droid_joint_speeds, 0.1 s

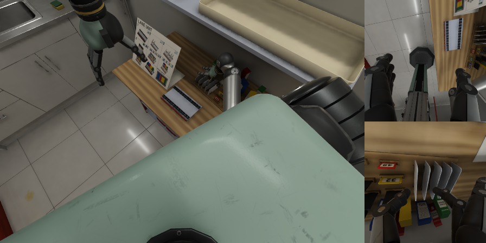R joints 9 6 37 93 -28 -85 -29, 511 -509 127, 27 -15 -95, 91 35 21, 46, tips 0 -40 145, 23 101 131, 0 23 147, -23 101 131. L joints 130 3 -110 92 -71 39 -91, 484 -39 503, 0 0 -100, 0 -100 0, 126, tips 0 76 145, 23 -74 147, 0 -74 147, -23 -74 147. Torso joints 918. Base. Head -31 66. Camera 106 -32 821, 35 -21 -91, -52 -86 0

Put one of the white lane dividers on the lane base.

[0.12, 0.09, 0.26, -0.39, 0.15, 0.19, 0.08, 0.77, 0.000, 0.034, 0.000, 0.000, 0.000, 0.000, 0.000, 0.025, 0.000, 0.000, 0.000, 0.000, 0.00, 0.01, 0.00, 0.01, 0.00, 0.00, 0.00, 0.00, 0.000, 0.000, 0.000, 0.000, 0.000, 0.000, 0.000, 0.000, 0.000, 0.000, 0.000, 0.000, 0.000, 0.000, 0.000, 0.00, 0.00, 0.00]
